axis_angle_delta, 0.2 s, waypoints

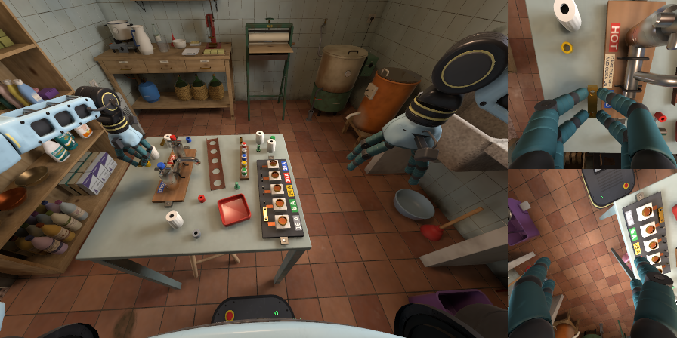R 388 -321 255, 0 0 -100, 38 93 0, 112, tips 19 -66 131, 19 66 131, -19 66 131, -19 -66 131. L 576 383 122, 0 1 -100, 1 -100 -1, 11, tips 19 13 131, 19 -13 131, -19 -13 131, -19 13 131. Base. Head -3 49. Camera 132 -3 558, 66 -3 -75, -5 -100 0

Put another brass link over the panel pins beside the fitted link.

right position: 0.0 0.0 0.0; rotation: 0.97 -0.25 0.06 0.1
left position: 0.5 -4.4 3.8; rotation: -0.19 0.98 0.00 0.2; gripper: 0.0; thumb: 0.0 -0.3 -0.1; index: 0.0 0.5 -0.1; middle: 0.0 0.4 -0.1; ring: 0.0 -0.5 -0.2
base: 0.0 0.0 0.0
